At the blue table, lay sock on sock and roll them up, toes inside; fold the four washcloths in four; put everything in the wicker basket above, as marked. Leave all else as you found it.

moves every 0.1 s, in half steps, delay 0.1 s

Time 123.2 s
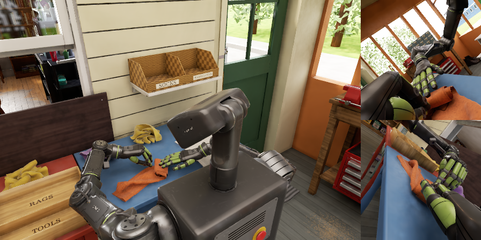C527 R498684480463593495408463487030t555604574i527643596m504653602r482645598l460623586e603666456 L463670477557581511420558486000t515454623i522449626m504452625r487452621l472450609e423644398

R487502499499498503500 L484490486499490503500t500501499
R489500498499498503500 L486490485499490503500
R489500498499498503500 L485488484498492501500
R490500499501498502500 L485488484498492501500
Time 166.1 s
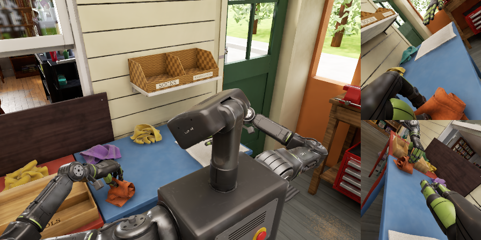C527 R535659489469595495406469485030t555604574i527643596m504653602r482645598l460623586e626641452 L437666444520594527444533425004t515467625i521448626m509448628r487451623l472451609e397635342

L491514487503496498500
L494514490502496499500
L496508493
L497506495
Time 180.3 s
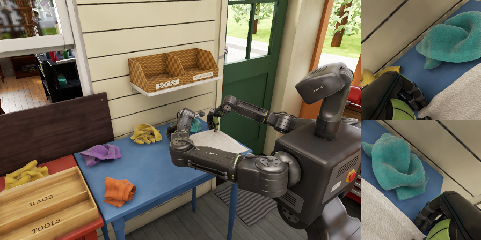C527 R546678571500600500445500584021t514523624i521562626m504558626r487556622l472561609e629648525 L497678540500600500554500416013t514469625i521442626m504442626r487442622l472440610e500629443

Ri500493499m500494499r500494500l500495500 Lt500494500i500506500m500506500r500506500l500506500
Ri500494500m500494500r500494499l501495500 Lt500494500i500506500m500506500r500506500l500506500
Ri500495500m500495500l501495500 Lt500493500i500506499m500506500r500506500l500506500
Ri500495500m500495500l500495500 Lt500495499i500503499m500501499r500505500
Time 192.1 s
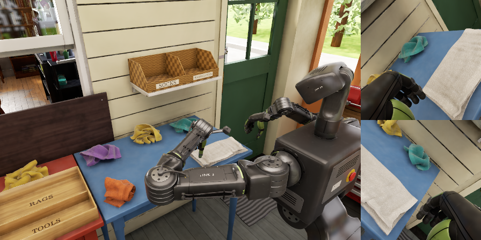C527 R590659524494600507432491573040t515519624i521574625m504574625r488575621l472576609e672649528 L520659485499600509510509401040t515481625i521425626m504425626r487425622l473423610e485620390

R512496504 L501500509500526500500
R516494506 L501502509500532500500
R520492509 L502504511500534500500
R524492511497500499500 L503506512502536499500
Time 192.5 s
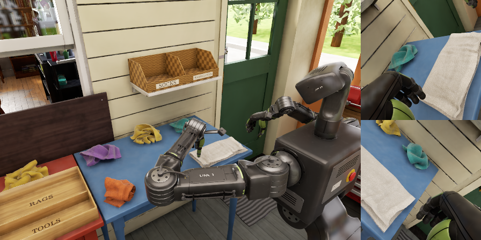C527 R593658525494600507432491573040t515519624i521574625m504574625r488575621l472576609e674649527 L520659487501600509489509401040t515481625i521425626m504425626r487425622l473423610e485621389

R528490511 L503508512503536501500
R529490512 L503508512501536502500
R533490515 L502510511500536500500
R534488516 L502512511502536499500e499504517
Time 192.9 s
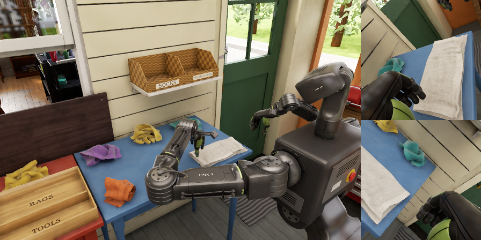C527 R598656528494600506432492573040t515519624i521574625m504574625r488575621l472576609e681647526 L521662490504600509462510408040t515481625i521425626m504425626r487425622l473423610e485623392

R536488515 L503512512503536501500
R537488517 L503514512501536502500
R539488516 L502516511500536500500
R540488517 L502518511500536500500
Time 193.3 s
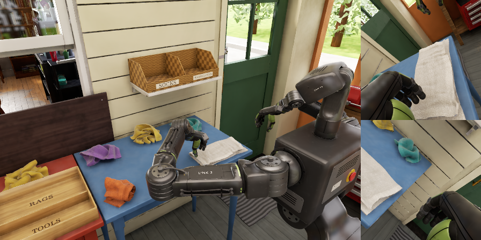C527 R607654532495600506432492573040t515519624i521574625m504574625r488575621l472576609e694642522 L521665493507599508436511424040t515481625i521425626m504425626r487425622l473423610e485625399

R542486518 L502524511501534502500
R542486518 L504530510501530502500
R540486517 L503534508500524500500
R536488515 L502532506500518500500
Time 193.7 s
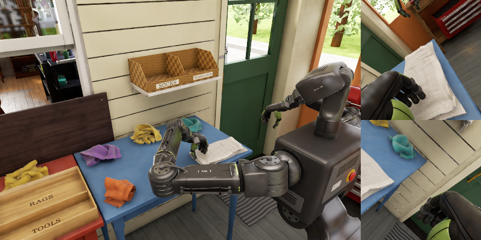C527 R615651536495600506432492573040t515519624i521574625m504574625r488575621l472576609e703637517 L522671495509599507422511438040t515481625i521425626m504425626r487425622l473423610e486629405

R528492511498500501500 L502526503501514502500
R518494505 L501516502501508502500
R508496502 L500506500
hold
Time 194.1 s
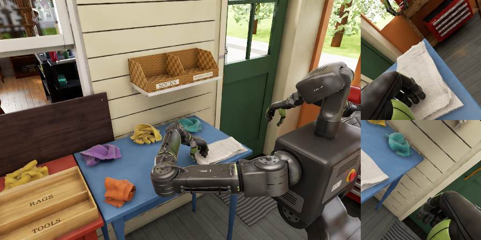C527 R620650539494600506432492573040t515519624i521574625m504574625r488575621l472576609e711631512 L522676496509599506417511445040t515481625i521425626m504425626r487425622l473423610e487632409

hold
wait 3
L499496498500502500500
hold
L499498498500500500500
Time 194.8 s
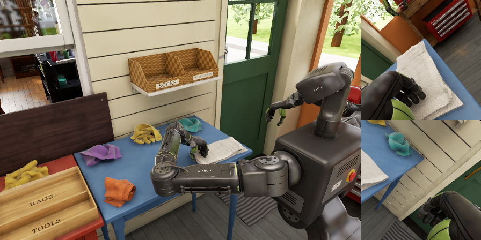C527 R620650539494600506432492573040t515519624i521574625m504574625r488575621l472576609e711631512 L522676496509599506416511446040t515481625i521425626m504425626r487425622l473423610e487632409

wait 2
L501500497
L501502497
L502502499
L502504499
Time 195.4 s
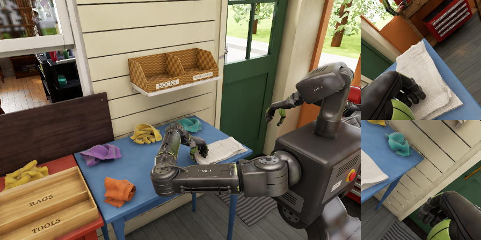C527 R620650539494600506432492573040t515519624i521574625m504574625r488575621l472576609e711631512 L522677496509599506417511446040t515481625i521425626m504425626r487425622l473423610e487632409

L502504499
L499504498
L499502498
hold
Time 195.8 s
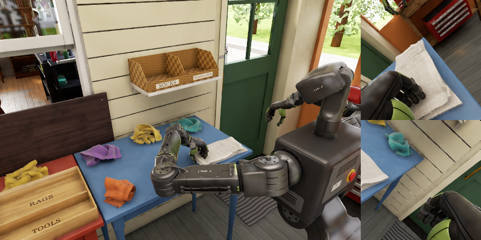C527 R620650539494600506432492573040t515519624i521574625m504574625r488575621l472576609e711631512 L522678496509599506417511446040t515481625i521425626m504425626r487425622l473423610e487632409

hold
L502500499
L502502499
Li500501500
L501502497i500501500
Li500500499
L499504498i500500499
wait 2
Lt500495500i500504501m500505500r500506500l500504500
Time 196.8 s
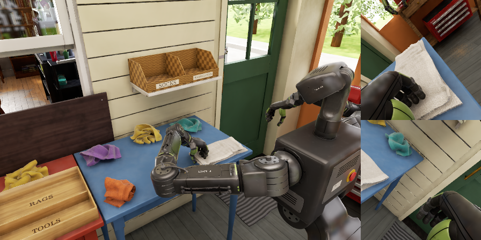C527 R620650539494600506432492573040t515519624i521574625m504574625r488575621l472576609e711631512 L522678496509599506417511446040t515481625i521425625m504426625r487425622l473423610e487633409

hold
Lt500494500i500504500m500505500r500506500
L501504497t500495500i500506500m500506500r500506500l500504500
Lt500495500i500506500r500506500l500504500
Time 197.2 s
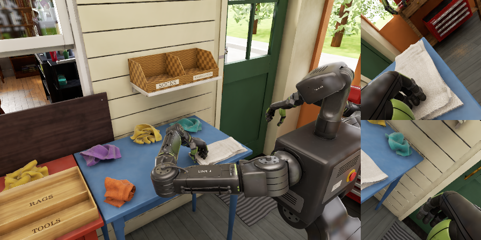C527 R620650539494600506432492573040t515519624i521574625m504574625r488575621l472576609e711631512 L522678496509599506417511446030t515476625i521430626m504431626r487433622l472428610e487633409

Lt500495500i500506500m500506500r500506500l500505500
Lt500494500i500507500m500506500r500506500l500505500
Lt500495500i500507500m500506500r500506500l500506500
L498506497t500494499i500507499m500506499r500506500l500506500
